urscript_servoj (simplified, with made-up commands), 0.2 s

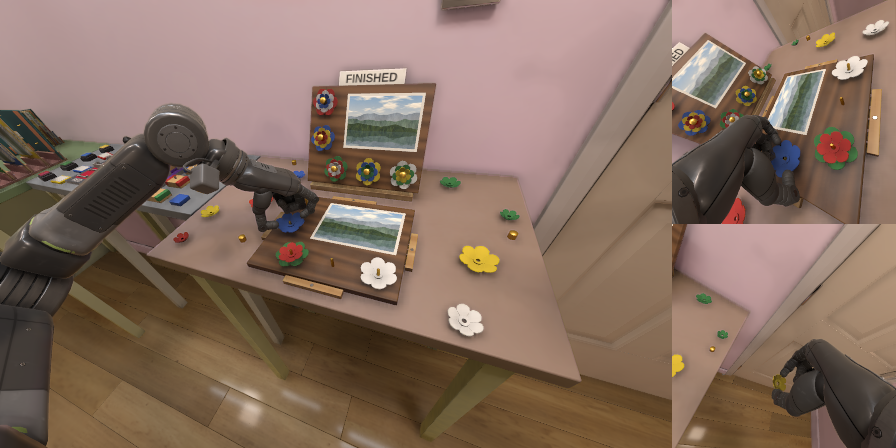R joints 137 54 -77 108 -96 105 -117, 510 -255 1026, 0 0 -100, 98 -21 0, 10, tips 15 30 124, 15 66 125, 7 44 70, -10 41 63, -21 40 57. L joints 96 66 -55 109 97 -78 -2, 518 257 873, -2 -2 -100, -70 72 0, 25, tips 16 -19 106, 16 -75 107, 6 -43 73, -10 -40 64, -22 -39 58. Torso joints 104. Base. Head 20 26. Camera 233 32 1172, 68 31 -67, 33 -94 -10
right: servoj([2.3980, 0.9381, -1.3416, 1.8818, -1.6712, 1.8280, -2.0506])
right: rq_move(227)
right: set_thumb([0.015, 0.030, 0.124])
right: set_index([0.015, 0.066, 0.125])
right: set_middle([0.007, 0.044, 0.070])
right: set_ring([-0.010, 0.041, 0.063])
right: set_little([-0.021, 0.040, 0.057])
left: servoj([1.6725, 1.1541, -0.9640, 1.9053, 1.6930, -1.3545, -0.0421])
left: rq_move(187)
left: set_thumb([0.016, -0.019, 0.106])
left: set_index([0.016, -0.075, 0.107])
left: set_middle([0.006, -0.043, 0.073])
left: set_ring([-0.010, -0.040, 0.064])
left: set_little([-0.022, -0.039, 0.058])
set_torso([0.104])
set_base([0.000, 0.000, 0.0000])
set_head([0.3501, 0.4487])

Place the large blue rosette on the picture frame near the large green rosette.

right: rq_move(231)
right: set_thumb([0.015, 0.031, 0.124])
right: set_index([0.015, 0.065, 0.124])
left: servoj([1.6576, 1.1598, -0.9668, 1.9125, 1.6863, -1.3392, -0.0446])
left: rq_move(179)
left: set_thumb([0.015, -0.016, 0.107])
left: set_index([0.015, -0.077, 0.107])
left: set_ring([-0.010, -0.040, 0.065])
left: set_little([-0.021, -0.039, 0.058])
set_base([0.000, 0.000, -0.0001])
set_head([0.3480, 0.4490])
